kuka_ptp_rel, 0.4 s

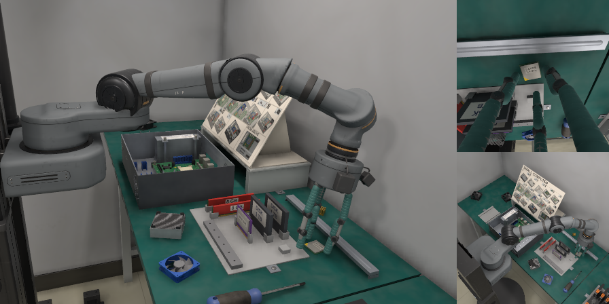R joints -2 39 70 40 -36 94 78, 565 -311 23, -20 -2 -98, 61 -78 -11, 56. Torso joints 718. Base. Camera 102 -894 491, 37 86 -35, 93 -37 5

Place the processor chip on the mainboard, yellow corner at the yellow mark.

PTP_REL {A1 0.17, A2 -0.17, A3 0.34, A4 -0.16, A5 0.09, A6 -0.20, A7 0.11}
GRIP(38.6)
